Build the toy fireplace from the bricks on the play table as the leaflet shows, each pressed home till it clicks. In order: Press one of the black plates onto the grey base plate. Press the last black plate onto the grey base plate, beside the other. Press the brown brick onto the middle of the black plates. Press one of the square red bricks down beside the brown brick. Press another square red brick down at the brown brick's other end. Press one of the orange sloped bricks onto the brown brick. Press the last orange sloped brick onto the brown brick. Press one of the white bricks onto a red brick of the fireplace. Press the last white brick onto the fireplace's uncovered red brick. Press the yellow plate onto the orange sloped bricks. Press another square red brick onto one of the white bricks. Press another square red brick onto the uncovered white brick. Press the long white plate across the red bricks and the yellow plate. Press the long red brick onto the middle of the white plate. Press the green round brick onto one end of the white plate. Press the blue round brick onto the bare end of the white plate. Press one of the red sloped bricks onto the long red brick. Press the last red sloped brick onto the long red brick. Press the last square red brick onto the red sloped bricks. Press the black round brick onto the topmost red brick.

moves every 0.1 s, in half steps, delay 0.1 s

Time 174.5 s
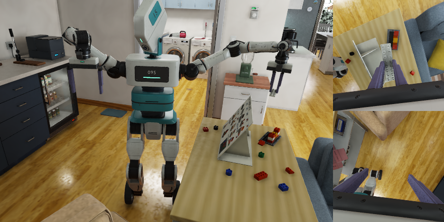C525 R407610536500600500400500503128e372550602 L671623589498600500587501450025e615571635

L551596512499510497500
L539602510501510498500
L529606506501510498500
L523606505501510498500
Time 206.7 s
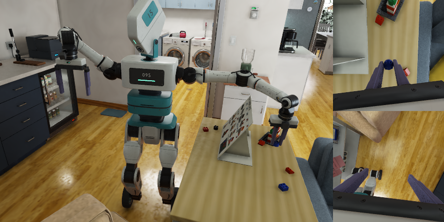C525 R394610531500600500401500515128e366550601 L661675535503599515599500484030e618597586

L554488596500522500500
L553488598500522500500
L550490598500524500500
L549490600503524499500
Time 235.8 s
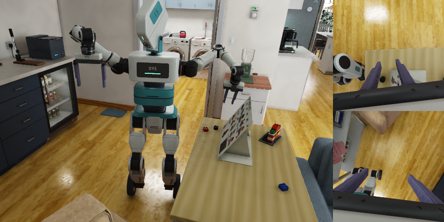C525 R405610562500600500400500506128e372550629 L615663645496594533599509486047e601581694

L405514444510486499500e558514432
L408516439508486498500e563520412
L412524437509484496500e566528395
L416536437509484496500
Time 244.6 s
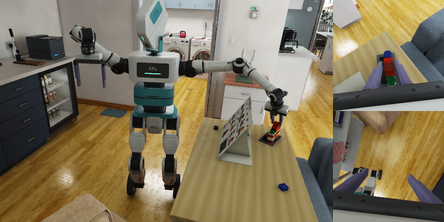C525 R405610562500600500400500506128e372550629 L686675594535586538574500432047e621590625

hold
hold
hold
L500468500500502500500
L497432501501504503500
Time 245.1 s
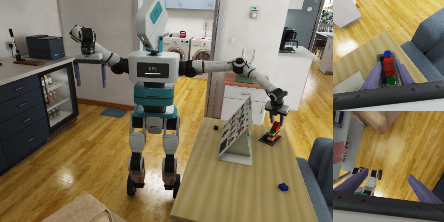C525 R406610562500600500400500506128e372550629 L686674594534586538574500432046e621590625

L490406501501510510500
L482398506502518515500
L473396509503522518500
L464398513503522518500
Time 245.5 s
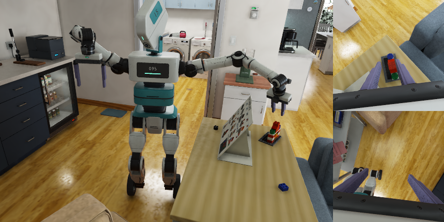C525 R405610562500600500400500506128e372550629 L684654595531589535566506425046e620581630

L449408518503522518500
L433420525503522518500
L416442531503522518500
L404462535501522517500
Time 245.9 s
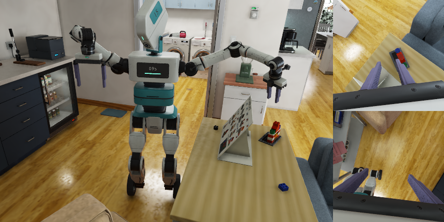C525 R406610562500600500400500506128e372550629 L671635599525592531550515415046e616568640

L399476539501522517500
L396482540501522517500
L395484537500522519500
L395484537500522519500
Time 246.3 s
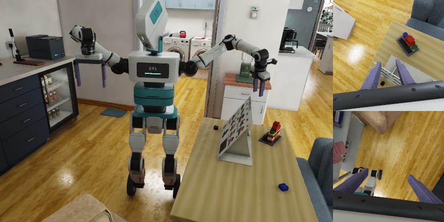C525 R405610562500600500400500506128e372550629 L649629608519594528532520408046e610560657

L395482537500522519500
L395484537499524518500
L395486537499524518500
L395496537499524518500e485526559
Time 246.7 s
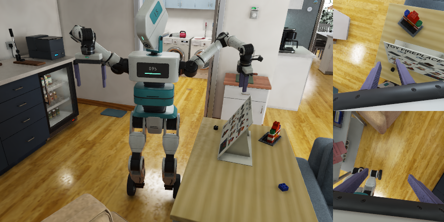C525 R405610562500600500400500506128e372550629 L626626617511596524512522403046e603558672

L405524533497524517500e501550552
L419556526497524517500e503550544
L437582518498524515500
L455596512496524514500
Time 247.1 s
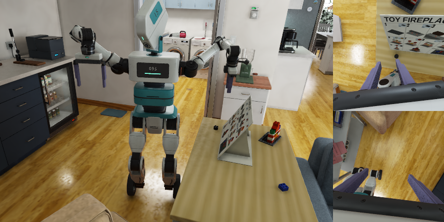C525 R405610562500600500400500506128e372551629 L606636624504598520489520403046e601568686

L467604508495524516500
L475606506495524516500
L481608505494524513500
L484608504493524512500
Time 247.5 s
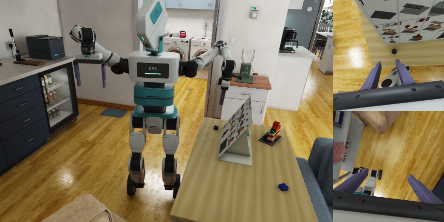C525 R406610562500600500400500506128e372551629 L600657626497599517471515405046e603574688

L487608502492524514500
L490606501492526514500e523514477
L493604500491524511500
L496596500492522509500
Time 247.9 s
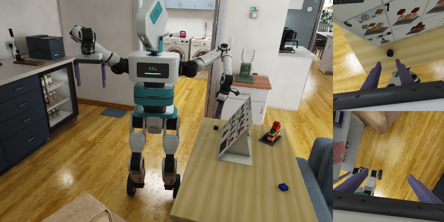C525 R406610562500600500400500506128e372550629 L597684626489599512451505413046e609579683

L497576501494518506500
L499552502497512505500
L499526502
hold
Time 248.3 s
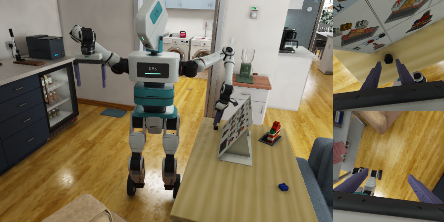C525 R406610562500600500400500506128e372550629 L597696626485598511442500418046e613582677

L500498500498500499500
hold
hold
hold
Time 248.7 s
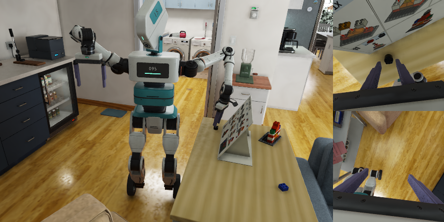C525 R405610562500600500400500506128e372550629 L597696626486598510442500418046e613582678

hold
L501520498
L499538497500500500491
L499536497
L500522500e508512491
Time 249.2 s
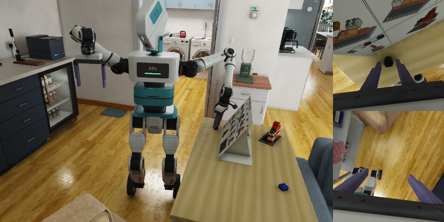C525 R406610562500600500400500506128e372550629 L597701626486598510442500418046e615584675

L500510500e503510499
hold
hold
L500500500500500500462
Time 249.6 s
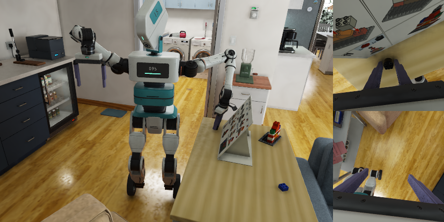C525 R406610562500600500400500506128e372550629 L597703626486598510442500418037e616586673

hold
hold
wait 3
L503470502
L508438510
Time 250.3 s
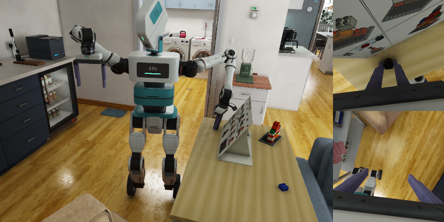C525 R406610562500600500400500506128e372550629 L597703626486598510442500418030e616586673

L520426529
L535430547e443464566
L550450563e441472562
L563474573502498501500e448482555
